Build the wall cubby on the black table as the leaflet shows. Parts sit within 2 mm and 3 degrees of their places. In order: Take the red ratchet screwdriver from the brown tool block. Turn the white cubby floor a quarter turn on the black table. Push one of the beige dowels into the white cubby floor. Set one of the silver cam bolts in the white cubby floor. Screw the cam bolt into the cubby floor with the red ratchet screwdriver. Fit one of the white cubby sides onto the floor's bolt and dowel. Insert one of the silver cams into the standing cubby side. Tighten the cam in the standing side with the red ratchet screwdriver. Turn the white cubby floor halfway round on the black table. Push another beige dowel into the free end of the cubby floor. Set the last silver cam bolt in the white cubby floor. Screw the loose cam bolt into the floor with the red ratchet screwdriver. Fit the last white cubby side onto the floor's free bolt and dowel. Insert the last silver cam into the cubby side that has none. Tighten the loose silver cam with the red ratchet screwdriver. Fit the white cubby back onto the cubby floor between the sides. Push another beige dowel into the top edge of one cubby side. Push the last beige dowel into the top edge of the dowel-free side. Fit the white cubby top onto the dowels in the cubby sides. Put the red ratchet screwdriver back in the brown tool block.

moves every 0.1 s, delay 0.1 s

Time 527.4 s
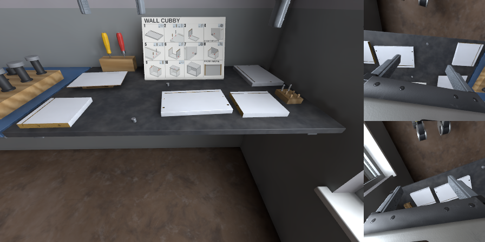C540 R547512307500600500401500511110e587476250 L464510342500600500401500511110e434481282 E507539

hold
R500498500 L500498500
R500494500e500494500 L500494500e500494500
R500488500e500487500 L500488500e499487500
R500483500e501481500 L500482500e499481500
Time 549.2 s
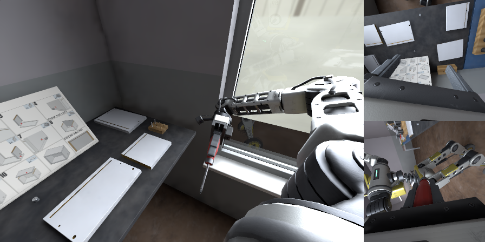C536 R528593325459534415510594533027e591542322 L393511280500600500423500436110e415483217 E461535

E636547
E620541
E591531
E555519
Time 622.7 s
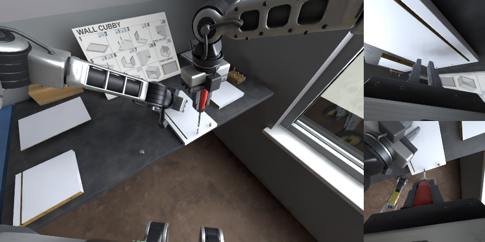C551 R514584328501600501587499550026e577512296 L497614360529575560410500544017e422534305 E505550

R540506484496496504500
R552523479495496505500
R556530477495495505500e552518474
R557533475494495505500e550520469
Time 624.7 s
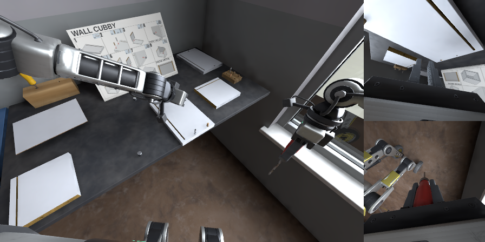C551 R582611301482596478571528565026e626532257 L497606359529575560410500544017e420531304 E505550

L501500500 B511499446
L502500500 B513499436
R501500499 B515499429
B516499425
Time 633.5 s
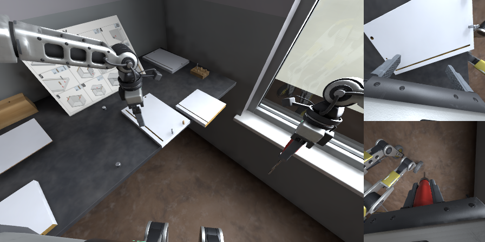C551 R581611301482596478571528565026e626532256 L460609342500600500526500403110e411523299 E505550

L501500500 B479499564
B482499556
B486499547
B489500535
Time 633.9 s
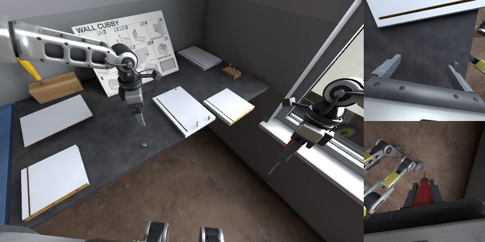C551 R581610301482596478571528565026e626532256 L460609342500600500526500403110e411523300 E505550

R501500500 B493500523
L501500500 B496500510
L502500501500501500500 B495500498
R501500500 B488500487
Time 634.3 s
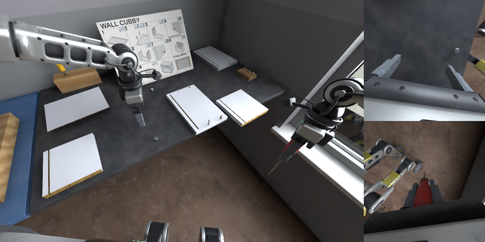C551 R581610301482596478571528565026e626532256 L460609342500600500526500403110e411523300 E505550

B477500477
R501499498 B465501467
L501499499 B456502457
R500500498 B448503449
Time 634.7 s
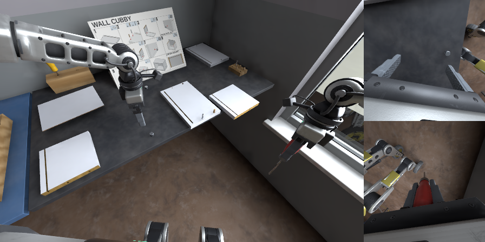C552 R582611301482596478571528565026e626532255 L461610342500600500525500403110e411523299 E505551

B441503443
B436503438
R500499499 L501499499 B433504434
B431504432
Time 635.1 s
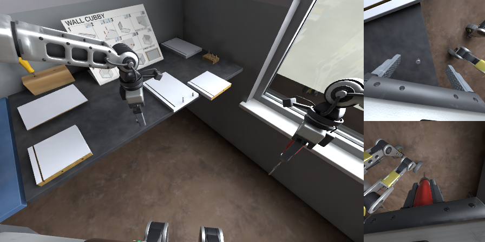C551 R582611301482596478571528565026e627532249 L461610342500600500525500403110e413523298 E505551

R500499500 L500500500 B431504433
B434504435
B438504438
B443504443
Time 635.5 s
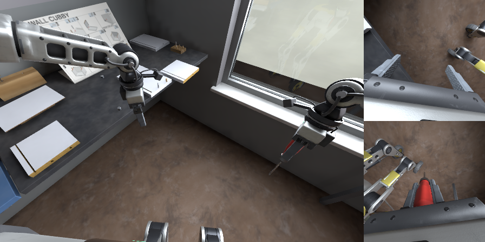C551 R582611301482596478571528565026e626532256 L461609343500600500525500403110e411524300 E505550

B449503450
B457502458
R499500501 L499501501 B467501467
L499501501 B477500477
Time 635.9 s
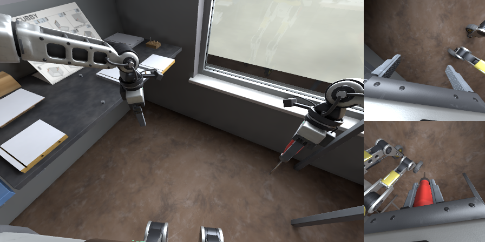C551 R582611301482596478571528565026e627532252 L461609343500600500525500403110e412524299 E505550

B488500487
R499500502 L499501500 B499500495
B510500496
L499501501 B520500491
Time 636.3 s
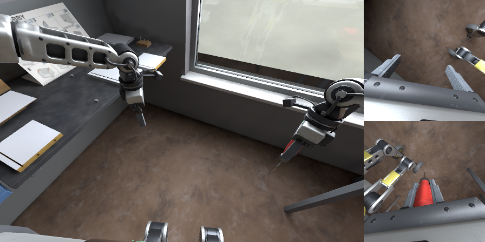C551 R582611301482596478571528565026e626532256 L461609343500600500525500403110e411524301 E505550

B530499484
B540499479
R501501500 L501500501 B549499475
B556499472
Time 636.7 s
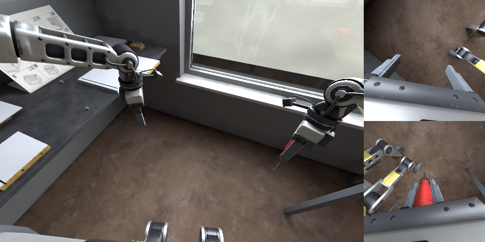C551 R581610301482596478571528565026e626532256 L461609342500600500525500403110e411524300 E505550

B561498469
B565498467
B568498465
B569498465
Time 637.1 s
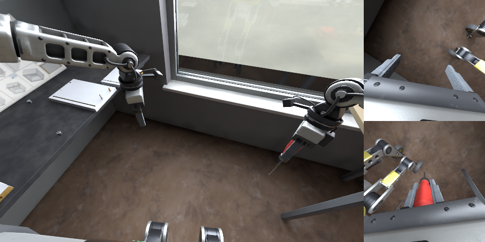C551 R582611301482596478571528565026e626532256 L461609342500600500525500403110e411523300 E505550

B569498465
B566498467
B561498469
L500500500 B555498472
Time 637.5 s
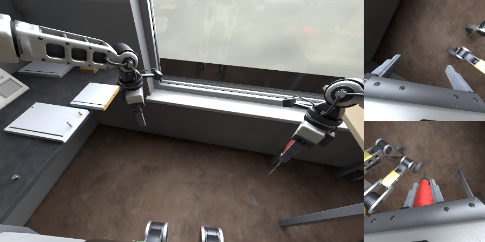C551 R582611301482596478571528565026e627532257 L461609342500600500525500403110e412523304 E505550

B548499475
B540499479
B531499484
R500499500 L499499499 B521500490
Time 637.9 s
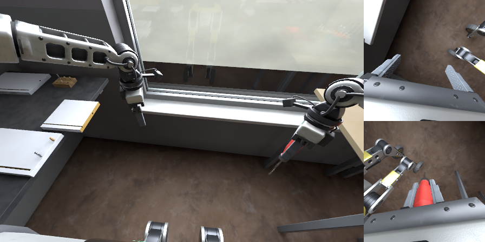C552 R582611301482596478571528565026e626532255 L461610342500600500525500403110e411523299 E505551

B510500495
hold
hold
hold
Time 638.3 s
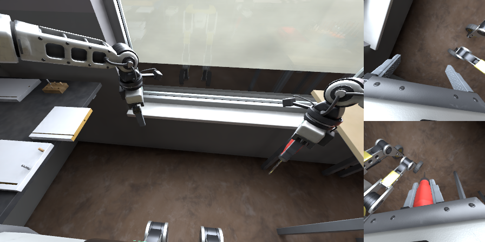C551 R582611301482596478571528565026e626532256 L461609342500600500525500403110e411523300 E505551

L500501500
hold
hold
L483492499504498503460
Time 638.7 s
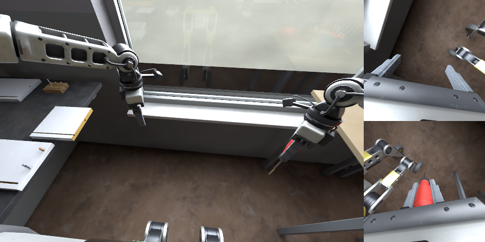C551 R582611301482596478571528565026e626532256 L461609342500600500525500403110e411524300 E505550

L465483498509495506460e474491483
L451473497515491510460e463488473
L445468495519487513471e461492468
L447466495521481515500e467494470
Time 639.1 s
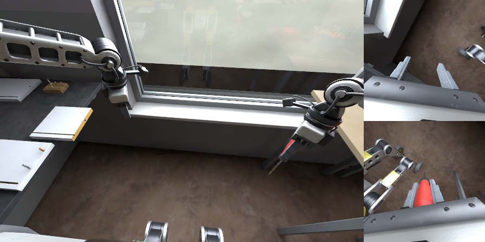C551 R582611301482596478571528565026e626532256 L445601341489598516533518407051e402520293 E505550

L453469496521477516500e478500479
L459477497520472516500e491503492
L463488497519468515500
L463502500517466515500
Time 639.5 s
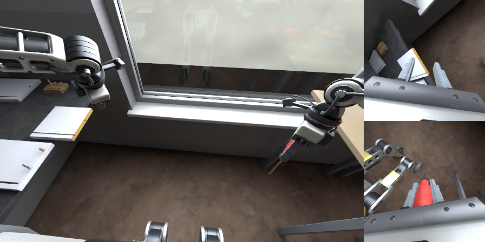C551 R582611301482596478571528565026e626532256 L426590339458585533554552434045e391520283 E505550

L462515502514465516500
L459528504512464516500
L458535505511466515500
L464534505508473512500
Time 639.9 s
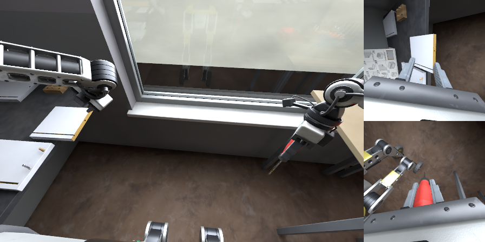C551 R582611301482596478571528565026e626532256 L409598340427566518562575478045e398525291 E505550

L474527504506482508500
L487514502503491504500
L496505500
L500500500
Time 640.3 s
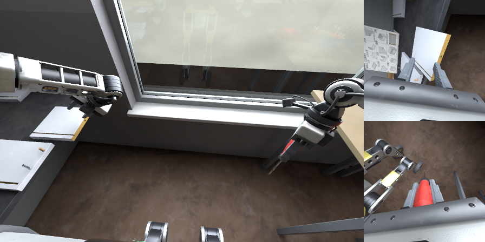C551 R582611301482596478571528565026e626532256 L400607341417556504556583497045e404534296 E505550

hold
L500501500500500502500
L501510499501500511500
L502520498501500521500
L503529498502500529500
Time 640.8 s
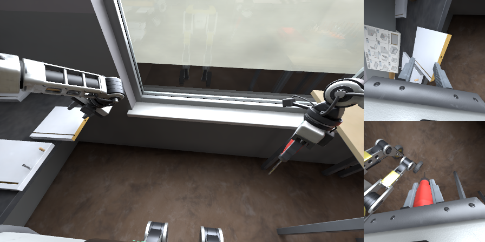C551 R582611301482596478571528565026e626532256 L400609341414551504551586498045e407536298 E505550

L504531498502500533500
L499526498502500529500
L490518499502501521500
L479510500501501511500
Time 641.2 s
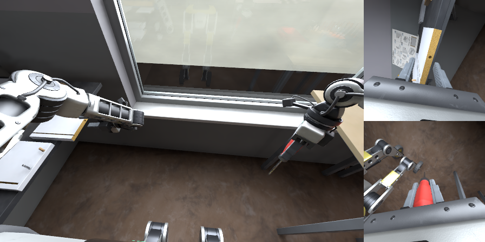C551 R582611301482596478571528565026e626532256 L401620340401510505510599499045e427558303 E505550

L472504501e488509494
L473500502500500500500
L478500501
L484500502
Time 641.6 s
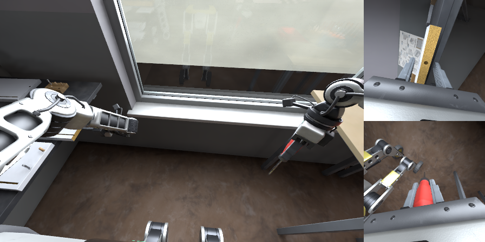C551 R582611301482596478571528565026e626532256 L390623340400500505500600500045e426564300 E505550

L487499501
L492500501
L497500500500500500460
L500500500500500500460
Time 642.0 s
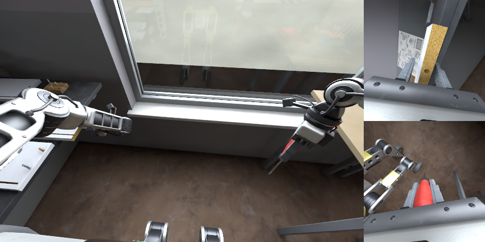C551 R582611301482596478571528565026e626532256 L385623340400500505500600500045e423563300 E505550

L501500500500500500466
hold
hold
hold
E508497
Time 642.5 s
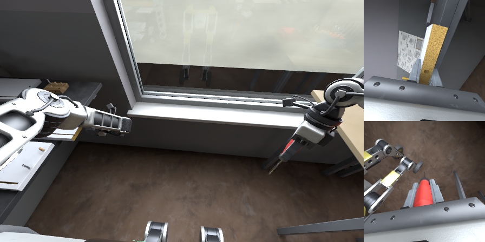C551 R582611301482596478571528565026e626532256 L385623340400500505500600500018e423563300 E505550

E531489
E564478
E597467
E619460
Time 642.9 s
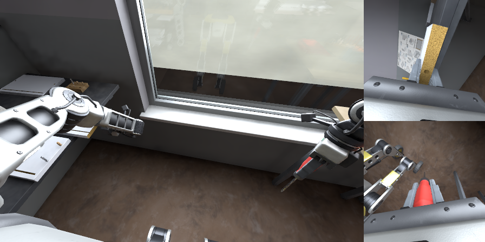C549 R589611292480596480577528557026e628533242 L397623352401500515500600500018e431564307 E511548

E624458
E611462
E581472
hold
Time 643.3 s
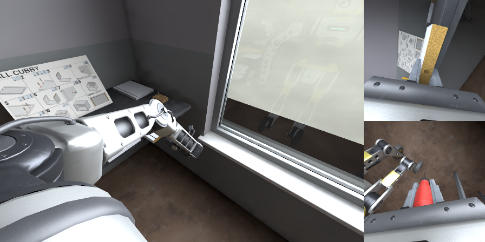C540 R609615241473596492595528513026e619536179 L469627386421500561500600500018e478568330 E539539

hold
hold
hold
hold
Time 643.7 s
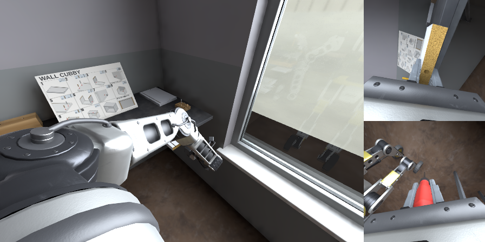C536 R609616224472596496596528498026e610538160 L495628389432500573500600500018e494569333 E549536

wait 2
L500493500
L500485500
L499472500499500498500
L499465500495499495500
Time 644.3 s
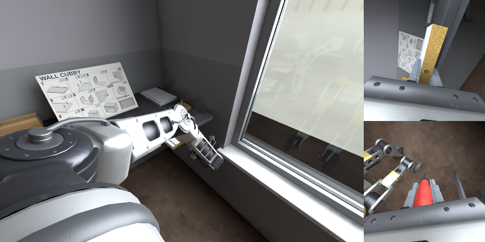C536 R609616224472596496596528498026e610538160 L495626388432501573501600499018e493566334 E549536

L497462499487498488500
L494462495479498481500
L489461490475498476500
L483460485473498475500
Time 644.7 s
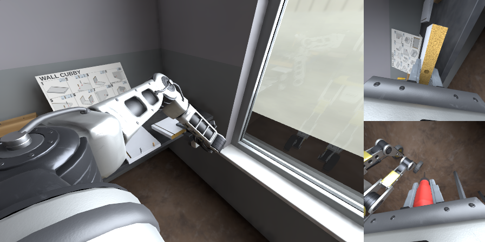C536 R609616224472596496596528498026e610538160 L494611387433527570518596481018e480545343 E549536

L476461479472498474500
L471463473472499473500
L465467468473500474500
L462472465473501474500
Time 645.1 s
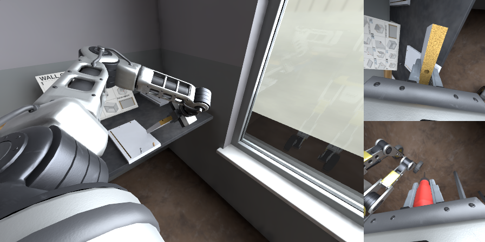C536 R609617224472596496596528498026e610538160 L486597380449569551549572451018e443532341 E549536

L459481462473502475500
L459489460474502476500
L468499466479502481500e463538460
L478504475485502487500e478526471
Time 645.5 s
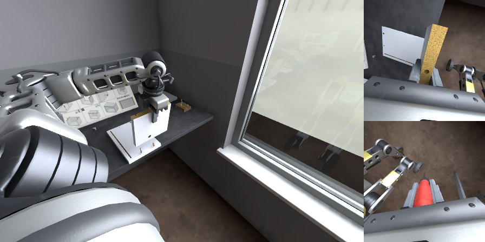C536 R609616224472596496596528498026e610538160 L471587365483597519567525430018e413545322 E549536

L489504487491501493500
hold
hold
L500499500
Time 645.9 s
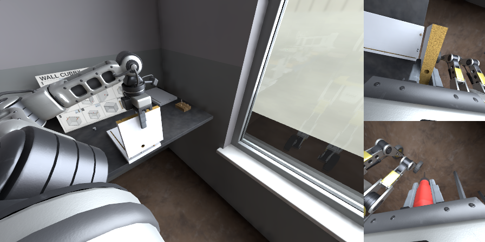C536 R609616224472596496596528498026e610538160 L463588356501600500568500426018e407552314 E549536

hold
hold
hold
L499499500
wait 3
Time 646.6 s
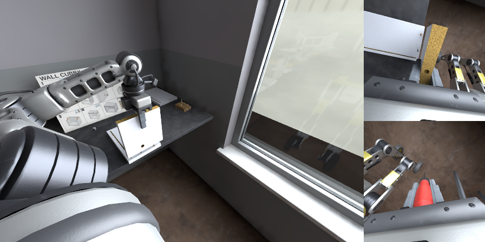C536 R609616224472596496596528498026e610538160 L462588356500600500568500426018e407552314 E549536

L496502505
L491504511e497494498
L490505512
L493504509501500500500
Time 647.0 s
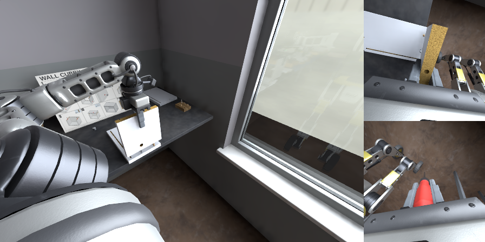C536 R609616224472596496596528498026e610538160 L461589358500600500568500426018e406551313 E549536

L497504505
L498505502
L499505501
L500505500
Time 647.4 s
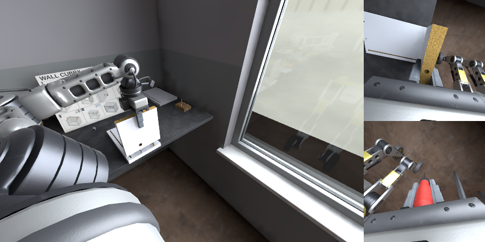C536 R609616224472596496596528498026e610537160 L458591361500600501568500426018e406551313 E549536

L500505499
L500505500
L500505500
L500504500
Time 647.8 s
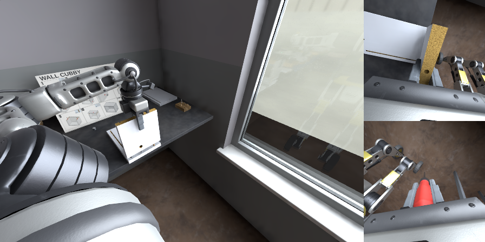C536 R609616224472596496596528498026e610537160 L459594361500600501568500426018e406551312 E549536

L500502500
hold
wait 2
L500501500500500500510
hold
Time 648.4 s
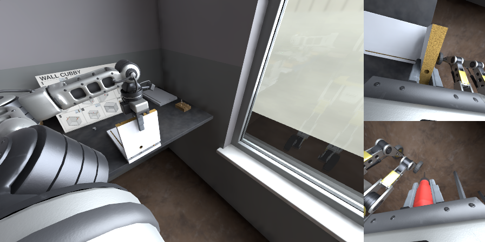C536 R609616224472596496596528498026e610537160 L459595361500600501568500427018e405551312 E549536

hold
hold
L500501500
L502511502
L504520504
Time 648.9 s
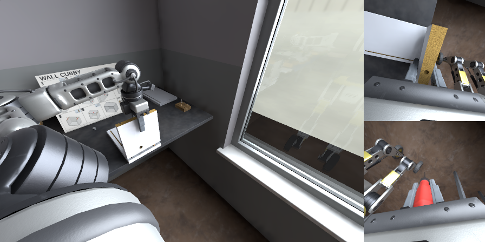C536 R609616224472596496596528498026e610537160 L459595361500600501568500426028e405551312 E549536

L504522505
L503520504e503502503
L502518501e501501501
L501518501e501500501
